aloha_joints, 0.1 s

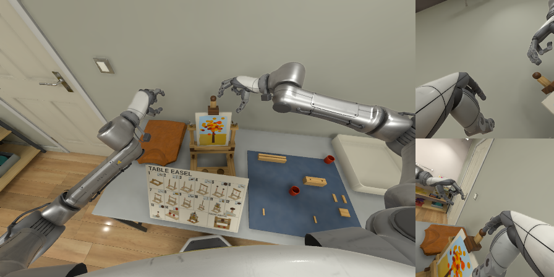R joints 46 66 -49 124 57 -38 35, 627 -150 423, 15 34 -93, 73 59 34, 83, tips 11 2 134, 25 99 135, 7 103 135, -11 43 71. L joints 20 39 -35 116 -17 -26 59, 664 131 417, 71 -38 -60, -54 26 -80, 28, tips 14 -20 134, 16 -82 135, 7 -47 80, -11 -44 71. Torso joints 882. Base. Camera 132 -7 824, 62 -7 -79, -11 -99 0
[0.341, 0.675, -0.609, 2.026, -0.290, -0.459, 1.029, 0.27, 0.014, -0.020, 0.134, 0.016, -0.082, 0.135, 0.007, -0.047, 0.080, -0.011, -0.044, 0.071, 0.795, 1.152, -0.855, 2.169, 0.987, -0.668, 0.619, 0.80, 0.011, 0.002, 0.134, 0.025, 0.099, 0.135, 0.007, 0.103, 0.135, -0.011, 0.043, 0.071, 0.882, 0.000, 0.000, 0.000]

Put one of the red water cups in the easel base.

[0.341, 0.675, -0.609, 2.025, -0.290, -0.460, 1.029, 0.27, 0.013, -0.019, 0.134, 0.016, -0.082, 0.135, 0.007, -0.047, 0.080, -0.011, -0.044, 0.071, 0.720, 1.311, -0.818, 2.213, 1.095, -0.604, 0.594, 0.69, 0.012, 0.008, 0.134, 0.025, 0.094, 0.135, 0.007, 0.095, 0.135, -0.011, 0.043, 0.072, 0.882, 0.000, 0.000, 0.000]
